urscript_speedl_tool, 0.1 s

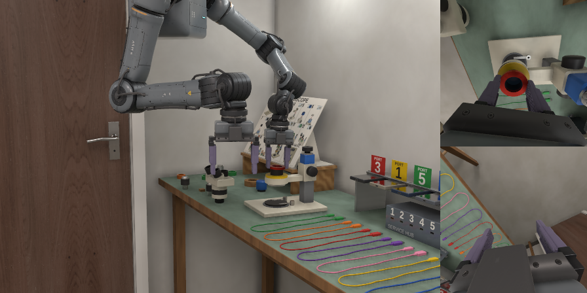R 34 280 1373, 0 100 0, -100 0 -7, 94. L 196 368 1872, -4 100 -2, 100 4 9, 53. Base. Camera 528, 0 16 99, 100 0 0

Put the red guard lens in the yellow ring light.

speedl(in_tool([0.000, 0.000, 0.000, 0.00, 0.00, 0.00]), a=5) # right
rq_move(0) # right
speedl(in_tool([-0.002, -0.009, 0.023, 0.00, 0.04, 0.01]), a=5) # left
rq_move(138) # left
set_base([0.000, 0.000, 0.00])
